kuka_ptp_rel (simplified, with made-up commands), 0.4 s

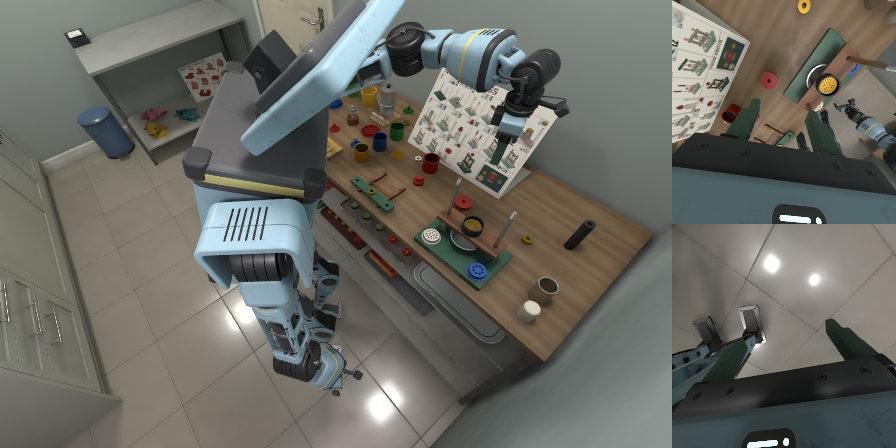R joints 19 23 -73 40 25 -20 51, 118 -300 393, 0 0 -100, -2 -100 0, 110. L joints 126 12 -100 59 -70 95 18, 581 91 1144, -2 0 -100, -47 -88 0, 64. Torso joints 476. Base. Camera 221 -555 1716, -8 60 -80, 100 2 -8

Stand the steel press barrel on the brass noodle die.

R: PTP_REL {A1 0.27, A2 -0.17, A3 -0.41, A4 -0.58, A5 1.03, A6 0.34, A7 -0.67}
L: PTP_REL {A1 -0.18, A2 -0.61, A3 -0.05, A4 -1.00, A5 -0.04, A6 0.15, A7 -0.39}
SET_base({forward 12.8, left -11.4, turn_left -3.91})
